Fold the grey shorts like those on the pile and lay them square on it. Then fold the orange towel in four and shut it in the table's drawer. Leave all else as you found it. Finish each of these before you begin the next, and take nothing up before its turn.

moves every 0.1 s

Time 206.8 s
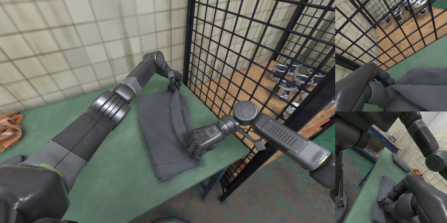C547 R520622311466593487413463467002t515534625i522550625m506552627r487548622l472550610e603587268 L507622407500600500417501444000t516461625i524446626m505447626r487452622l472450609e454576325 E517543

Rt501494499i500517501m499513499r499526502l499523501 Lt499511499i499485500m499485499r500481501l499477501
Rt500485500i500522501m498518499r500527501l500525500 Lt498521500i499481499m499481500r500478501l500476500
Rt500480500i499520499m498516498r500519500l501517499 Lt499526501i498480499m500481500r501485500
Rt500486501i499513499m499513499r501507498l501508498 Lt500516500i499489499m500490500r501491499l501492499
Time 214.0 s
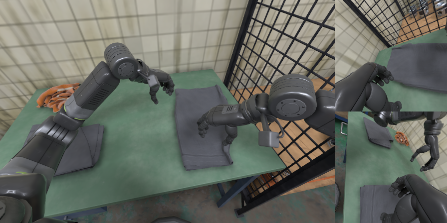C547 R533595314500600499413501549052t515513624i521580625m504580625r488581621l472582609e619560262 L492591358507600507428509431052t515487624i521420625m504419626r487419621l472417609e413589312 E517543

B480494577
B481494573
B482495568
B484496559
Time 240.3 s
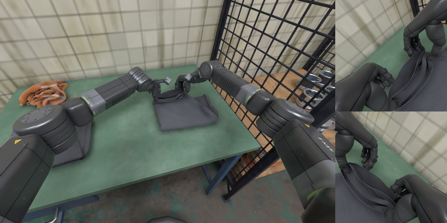C547 R517622401484599499444492582024t516529623i521567624m504567625r488565622l472567609e577574314 L487621392515599507491509401033t515479625i521430626m504430625r488430621l473429610e429570301 E491543

Rt500509498l500498500 Lt499497500
Rt500503500i500499500r500499500 Lt500497500
R499498498t499498501m500499500r500498500l500498500 Lt500498500
Rt499496502i500502501m500499501
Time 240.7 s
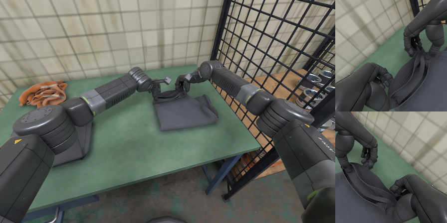C547 R517622401484599499444491582017t516533622i521565624m504565624r488563622l472566609e577574314 L487621392515599507491509401030t515475624i521430626m504430625r488430621l473429610e429570301 E491543

Rt500496502r500498500l500498500
Rt500497501r500498500l500498500
Ri500499500m500499500r500498500l500498500
Rr500498500l500498500
hold
L499499499
R499499500501500500500t500499500 L499500501501500500500
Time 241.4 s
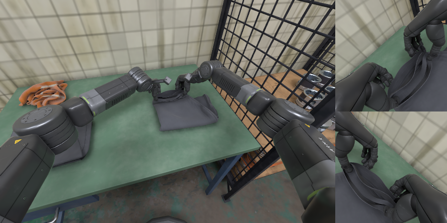C547 R517622401484599499444492582021t516529624i521566625m504564625r488560622l472562609e578574314 L487621392515599507491509401030t515475624i521430626m504430625r488430621l473429610e429570301 E491543

R499500502503500501500 L499501503503500501500
R499502505504500502500i500501500 L498501505504500501500
R499502508505500502500 L497502507505500501500
R498502509506501502500 L496502509506500501500t500501500e504500501
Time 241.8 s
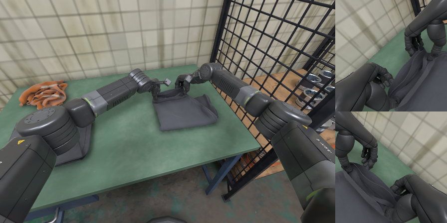C547 R517623404481598505444485582022t516529624i521566625m504564625r488560622l472562609e577576313 L486623396513598513490514401030t515475624i521430626m504430625r488430621l473429610e430570301 E491543

R498500509506501502500 L497502509507500501500
R498500509506501502500 L497499509507500501500
R498498510507501502500 L497499508507500500500
R497499509507501503500 L496499509508500499500
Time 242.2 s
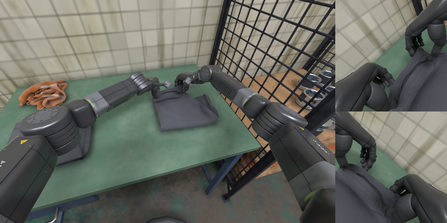C547 R516623408478597514446476581022t516528624i521567625m504564625r488560622l472562609e575578313 L485623400513597522490524403030t515476624i521430626m504430625r488430621l473429610e431571301 E491543

R497498509507501504500 L496499509508500499500
R497499509507501505500 L496499509508499499500
R498498509507501504500 L497498509508500499500t501500500
R498498508506501504500 L497498508508500499500
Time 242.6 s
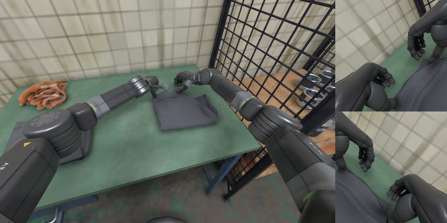C547 R516623413473594523449466579022t516528624i521567625m504564625r488560622l472562609e574580313 L484623405514593533491534406030t515476624i521430626m504430625r488430621l473429610e432573300 E491543

R497497508505501504500t499496501i500503501m500505501r500510500l500510500 L497497508507500500500t500499500
R497497506505501503500 L497498506505500500500t499500500
R499498504i500502500m500505500r500508500 L498498504503500499500
L498499501502500499500
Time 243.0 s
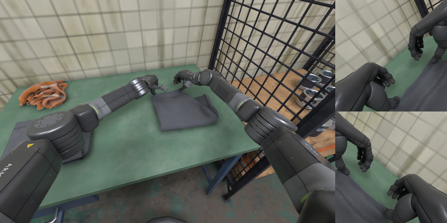C547 R515622416470591528451460577029t515525625i521569625m504569625r488570622l472572609e571582313 L483622408514591538491540409030t515476624i521430626m504430625r488430621l473429610e433574300 E491543

hold
R498498498501500501500
hold
R499499498500500500500
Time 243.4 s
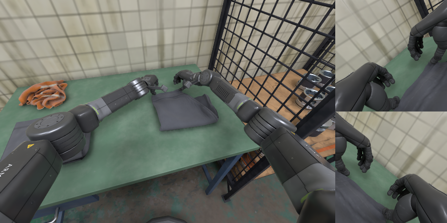C547 R515622416469591529451459577030t515524625i521569625m504570625r488570622l472572609e571582313 L483622408515591539491541409030t515476624i521430626m504430625r488430621l473429610e433575300 E491543

hold
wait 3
L499498498
hold
hold
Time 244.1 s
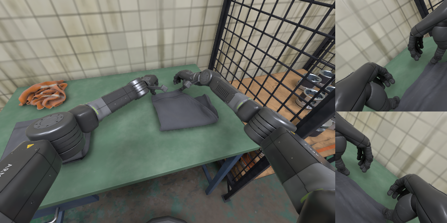C547 R515622416469591528451460577030t515524625i521569625m504570625r488570622l472572609e571582313 L483622408515591539491540409030t515476624i521430626m504430625r488430621l473429610e433575300 E491543

R500497499e500496502 L500497498t500501500r500499500l500499500
R500492499500501499500t500495499i500506500m500505500r500506500l501506500e502493502 L500493498500499501500t500506500i500494500m500494500r500494500l500493500
R500486498500502499500t500489499i500511500m500511500r500511500l501511500e505491502 L499487498499498501500t500512500i500489500m500489500r500488500l500488500
R500477497500502498500t500484500i500516500m500516500r500516500l500516500 L499478498499497502500t501516500i500484500m500484500r500486500l500484499
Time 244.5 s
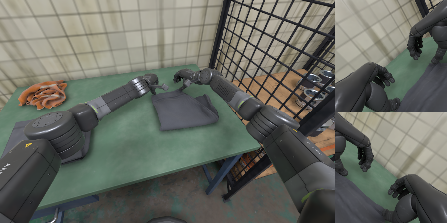C547 R515620416470591528451460578039t515520624i521574625m504574625r487575622l473577609e573580313 L483620407513591539492540409040t514481624i521425626m504425625r488425622l473422610e433573300 E491543

R502472497499503497500t500482500i500518500m500518500r500515500l500516498 L499473496498497502500t501518500i500483500m500483500r500484500l500486499
R503468495498504496500r500512500 L500470494496496503500r500488500
R507471491497505495500r500507500 L501472490494495503500t500507500e500479504
R511476485496505494500 L503476484494496503500l500497499e497481503
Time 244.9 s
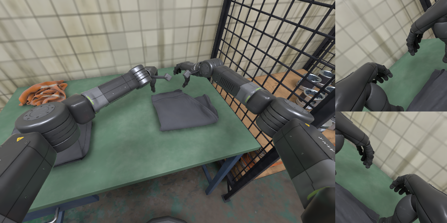C547 R516610415476593528453464581073t515504624i521591625m504591625r487590622l472593608e578573314 L483611406508593536495536407073t515497625i521409626m504409625r488409622l472409608e431567302 E491543

R515481480495504495500 L504481479494496502500e493486501
R516485477496503496500 L504485476494497502500e492490500
R516487476496503496500 L505488474495497502500e492492500
R515488476496502496500 L505488474496497502500
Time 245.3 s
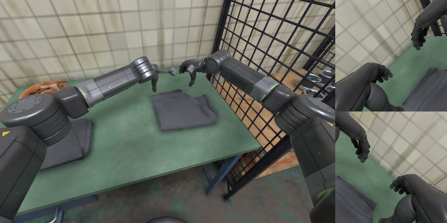C547 R524603406484596523456472585075t515502624i521592625m504592625r487592622l472593607e588569311 L485603396503596528499528404075t515498625i521408626m504408625r488408622l472406608e427562302 E491543

R516489476496502497500 L505490474495497501500
R516491475497502497500 L505491474495497501500
R516492475497503497500 L506492474495498501500
R515494474496503496500 L507494474495498501500
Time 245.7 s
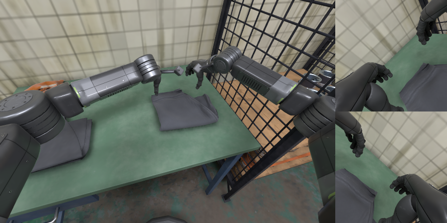C547 R531600396489598519458478588075t515502624i521592625m504592625r487592622l472593607e597566306 L487600386501598522503522402075t515498625i521408626m504408625r488408622l472406608e425559302 E491543

R515496474496503497500e518492489 L506496474495497501500
R515497474497502498500 L506498473496497501500
R516499473497502498500 L507499473497498501500e499496500
R515501472497502499500 L507501473497499500500e498498500
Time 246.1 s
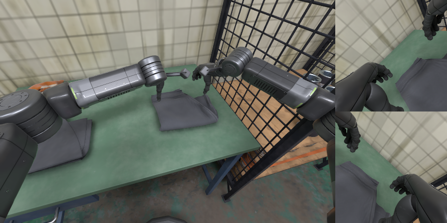C547 R537599386493599515461483590075t515502624i521592625m504592625r487592622l472593607e605564301 L490599375499599516506516402075t515498625i521408626m504408625r488408622l472406608e424559302 E491543

R514502472497503499500 L507502473498499500500e498500500
R514502473498503499500 L507503473498498500500e500501500
R514503473498503499500 L508503473497498500500
R514504472498502499500 L508504473497498499500
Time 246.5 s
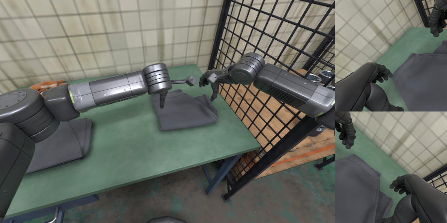C547 R544600375495599513465486593075t515502624i521592625m504592625r487592622l472593607e613564294 L493601365498599513508513401075t515498625i521408626m504408625r488408622l472406608e423558301 E491543

R513507472497502499500 L508506473
R512507473497502499500 L508508474498499500500
R511508474498503499500 L508508475498498500500
R509506479498502499500 L506507480498498500500
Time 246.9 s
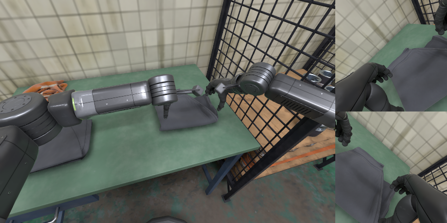C547 R549604364497599510468490594075t515502624i521592625m504592625r487592622l472593607e619563286 L497604354499599510511510401075t515498625i521408626m504408625r488408622l472406608e424561302 E491543

R506504485 L504504486
R503502492 L501502492499500500500
hold
hold
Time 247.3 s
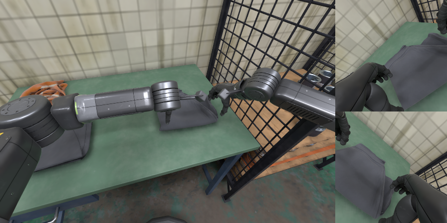C547 R551605361497600508468491594075t515502624i521592625m504592625r487592622l472593607e621563283 L498605351499600509511509401075t515498625i521408626m504408625r488408622l472406608e424563302 E491543

hold
R499498499
hold
R499499498502501500500t500507500i500494500m500495500r500496500l500492502 L500499498501500500500t500495500i500504500m500505500r500505500l500504502
R499500496504501501500 L500500496504500500500t500490500i500509500
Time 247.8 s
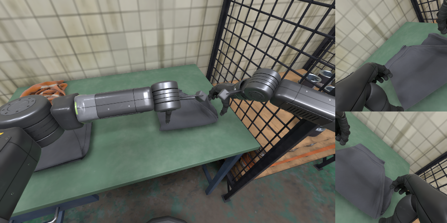C547 R551605360497599510469490594069t515505624i521589625m504590625r487590622l472589608e621563283 L498605351499600510511510401071t515496625i521410626m504410625r488410622l472408608e424563301 E491543

R500502494507500502500m500495500r500496500 L500503493507500501500t500496500m500505500r500505500
R500504491510500503500t500505500i500495500m500495500r500495500 L500505491511500501500t500496500i500503500m500505500r500505500l500506501e500501500
R499506490512501504500t500503500m500495500r500495500l500499500 L501506490513500501500t500501500i500499500m500501500l500505500e501502500
R499507490513501505500t500509500i500495500m500498500 L501506490514500501500t500489500i500504500m500503500r500503500e501506499
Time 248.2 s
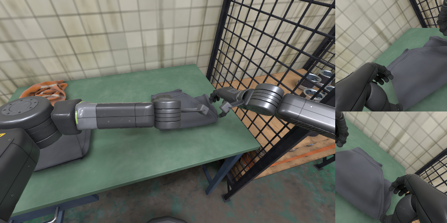C547 R551607358493597524471475592057t515511624i521583625m504584625r488584622l472585609e625564278 L499608348497597525511525404061t515491625i521416626m504415625r488416622l472415609e424563301 E491543

R499507491513501504500t500501500i500499500m500498500 L500507491513500502500t500499500i500501500m500502500
R500508492513500504500r500499500 L500508492513500502500t500495500i500503500
R499509494513500504500 L500509494513500501500t500503500i500499500
R499509495513500504500t500498500 L500509495514500501500t500501500m500501500
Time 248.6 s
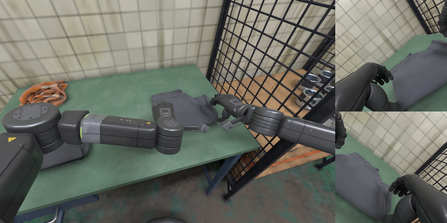C547 R551611356487590541473457586055t515512624i521582625m504583625r488583622l472585609e627565271 L499611346495590543510543410055t515487625i521418626m504417625r488417622l472415609e425567301 E491543

R498511496513500504500 L500511496513500501500
R499512498512500504500 L500513497512500501500
R499514499511500503500 L500515499511500501500e508509500
R498514499510500503500 L499515500511500501500
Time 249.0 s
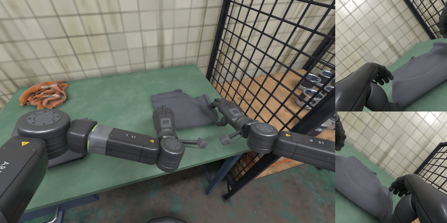C547 R550616356483582555475442578056t515512624i521582625m504583625r488583622l472585609e628569268 L499617346494582557509558419056t515488625i521417626m504418626r488417622l472415609e427572301 E491543

R498513499509500503500 L499513501509500501500
R498509500507500502500 L499510500506500501500
R499505500e498504501 L499506500504500501500
R499502500502500500500e499500502
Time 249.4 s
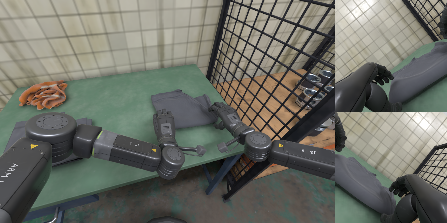C547 R550620356481577561477436573056t515512624i521582625m504583625r488583622l472585609e627574267 L499620347493576564509564424056t515488625i521417626m504418626r488417622l472415609e429575300 E491543

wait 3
R499498499
hold
hold
L499500500
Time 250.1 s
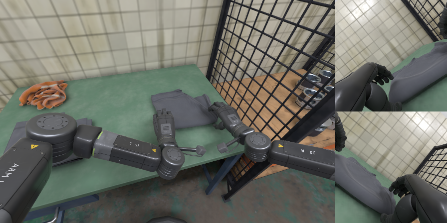C547 R550620356481576562477435573056t515512624i521582625m504583625r488583622l472585609e627573268 L499620347493577564509564424056t515488625i521417626m504418626r488417622l472415609e429575300 E491543

hold
hold
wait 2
L499500499
L499501499
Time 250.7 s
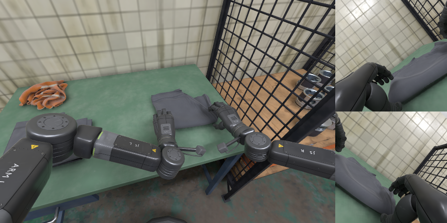C547 R550620356481576562477435573056t515512624i521582625m504583625r488583622l472585609e627573268 L499621347493577564509564424056t515488625i521417626m504418626r488417622l472415609e429575300 E491543

L499503499
L500503499
L500503499
L499502499
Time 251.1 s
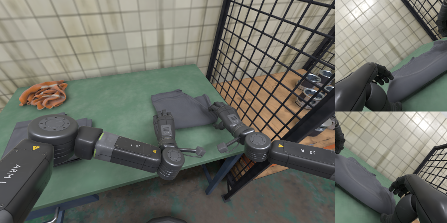C547 R550620356481576562477435573056t515512624i521582625m504583625r488583622l472585609e627573268 L499622347492577564508564424056t515488625i521417626m504418626r488417622l472415609e429576300 E491543

L499502498
L499502499
L500503499500500499500
L500503499
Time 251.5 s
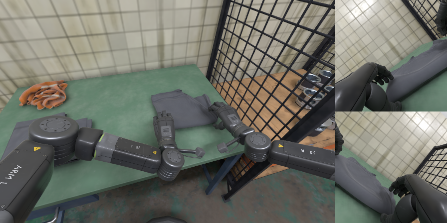C547 R550620356481576562477435573056t515512624i521582625m504583625r488583622l472585609e627574268 L499623347493577564509564424054t514487625i521417626m504418626r488417622l472415609e430577300 E491543

L499499499500500500500t500502500
hold
Lt501504500
hold
Lt501503500
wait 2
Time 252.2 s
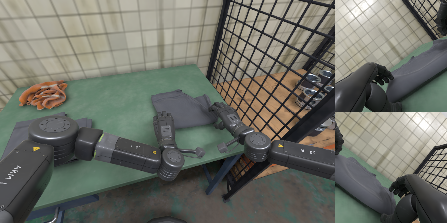C547 R550620356481576562477435573056t515512624i521582625m504583625r488583622l472585609e627574268 L499623347493577564509564424055t515488625i521417626m504418626r488417622l472415609e429577300 E491543

R499500499
R499501499 Lt500503500
R499502499
R500502500
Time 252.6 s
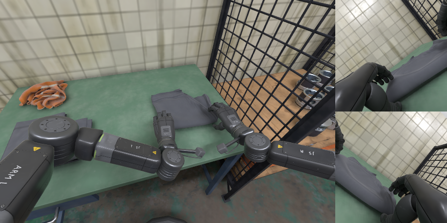C547 R550621356481576562477435573056t515512624i521582625m504583625r488583622l472585609e627574268 L499623347493577564509564424055t515488625i521417626m504418626r488417622l472415609e429577300 E491543

R500502500 Lt500504500
R499502499
R499502499
R499502499
